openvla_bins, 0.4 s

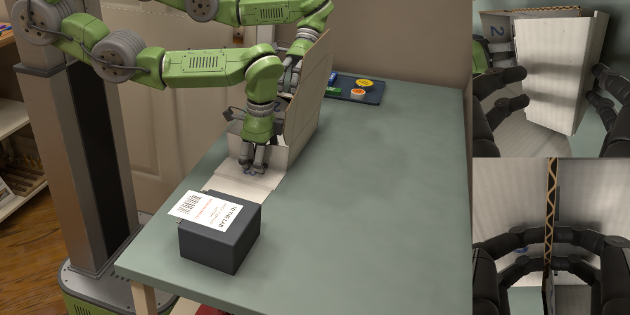R 54 23 1052, 1 83 55, 43 -50 75, 0, tips 19 -8 127, 18 4 127, -18 3 127, -18 -10 126. L 140 -158 1161, -29 96 -7, 34 17 93, 71, tips 19 54 146, 18 -33 134, -18 -33 134, -18 53 146. Base. Camera 597, 0 -83 -55

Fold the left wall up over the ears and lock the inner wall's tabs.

128 128 128 128 128 128 1 128 128 128 128 128 128 128 128 128 128 128 128 127 137 132 148 133 120 122 128 128 128 128 134 128 128 134 128 128 128 128 128 128 128
